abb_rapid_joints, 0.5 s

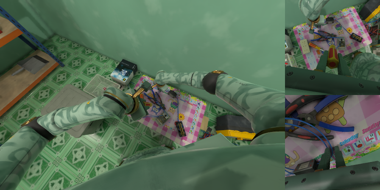R joints 74 27 -88 58 71 -66 128, 603 -260 295, 5 -12 -99, 91 42 0, 14. L joints 74 17 -77 129 72 -103 48, 424 -68 588, 13 -48 -87, -98 -17 -5, 25. Torso joints 18. Camera 298 -17 1013, 38 -11 -92, -29 -96 0
T_ROB_R: MoveAbsJ [74.4,26.9,-87.8,57.9,70.9,-66.2,128.2], vmax, fine, tool0;
T_ROB_R: g_MoveTo 13.8;
T_ROB_L: MoveAbsJ [73.8,16.9,-77.1,128.5,72.5,-102.9,47.6], vmax, fine, tool0;
T_ROB_L: g_MoveTo 25.3;
Set_torso [17.6];

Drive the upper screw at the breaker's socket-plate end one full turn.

T_ROB_R: MoveAbsJ [74.8,25.6,-90.0,55.3,71.5,-63.8,127.7], vmax, fine, tool0;
T_ROB_L: MoveAbsJ [73.8,16.9,-77.1,128.6,72.5,-102.9,47.6], vmax, fine, tool0;
T_ROB_L: g_MoveTo 15.4;
